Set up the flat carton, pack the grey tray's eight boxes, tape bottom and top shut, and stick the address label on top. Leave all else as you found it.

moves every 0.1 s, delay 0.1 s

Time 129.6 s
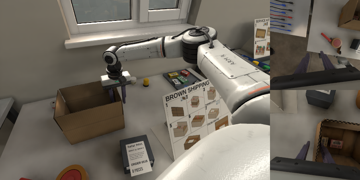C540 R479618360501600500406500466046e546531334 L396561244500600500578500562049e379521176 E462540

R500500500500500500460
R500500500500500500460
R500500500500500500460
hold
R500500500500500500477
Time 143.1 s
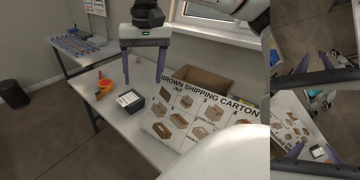C540 R507560330501600500400501496091e580509323 L396561245500600500578500562049e379520177 E462540

B514499430
R501500500 L500500501 B514499426
R501500500 B514499424
B514499424
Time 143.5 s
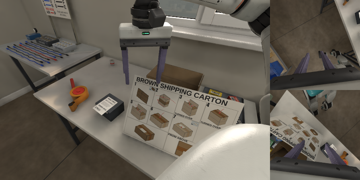C540 R507560330501600500400501496091e577509325 L396561245500600500578500562049e381520172 E462540

B514499426
B514499430
B513499435
B511499443
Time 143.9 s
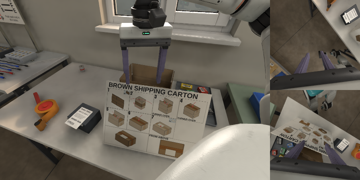C541 R507560330501600500400501496091e580509323 L396561245500600500578500562049e379520177 E462540

B509500452
B508500462
R499500499 B506500472
L500500499 B503500484
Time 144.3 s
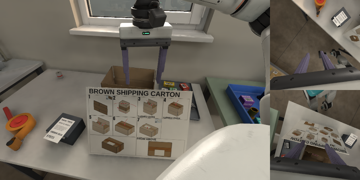C540 R507560330501600500400501496091e580509323 L396561245500600500578500562049e379520177 E462540

R499500500 L500500498
R499499499
hold
hold
